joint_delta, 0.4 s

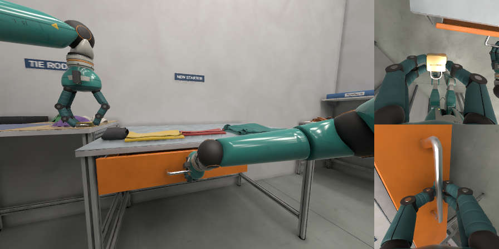R joints 72 55 -62 103 6 -63 -97, 652 -178 52, 82 0 -58, -58 1 -82, 0, tips 0 -1 143, 12 2 145, -12 3 144. L joints 114 49 -59 70 -92 104 -40, 620 149 268, 0 -1 -100, 6 -100 1, 34, tips 0 25 145, 12 -26 146, -12 -25 146. Torso joints 353. Base. Head -17 6. Camera 180 -27 294, 95 -29 -10, -30 -96 0

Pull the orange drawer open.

R484521501565515459505500t500520487i500484490m500485492 L500501500502500501501485t500475491i500523492m500523491 E500501
